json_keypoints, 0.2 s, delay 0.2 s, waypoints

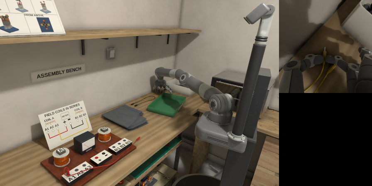R 712 -595 12, 10 -46 -88, -89 -44 13, 4, tips 0 -18 157, 30 108 169, 0 10 160, -30 110 168. Base. Camera -46 1245 743, 45 -82 -36, -87 -50 5
{"arm": {"points": [700.3, -540.3, 117.8, 723.3, -589.7, 10.2, 701.6, -600.5, 13.3], "thumb": [0.0, -18.1, 157.1], "index": [30.3, 107.9, 169.2], "middle": [0.0, 9.6, 160.1], "ring": [-30.3, 110.0, 167.8]}, "base": [0.0, 0.0, 0.000]}

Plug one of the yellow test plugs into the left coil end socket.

{"arm": {"points": [699.9, -539.7, 139.4, 721.3, -590.7, 32.5, 703.6, -599.5, 35.0], "thumb": [0.0, -11.9, 154.2], "index": [30.3, 94.3, 176.2], "middle": [0.0, -0.3, 154.2], "ring": [-30.3, 97.8, 175.5]}}
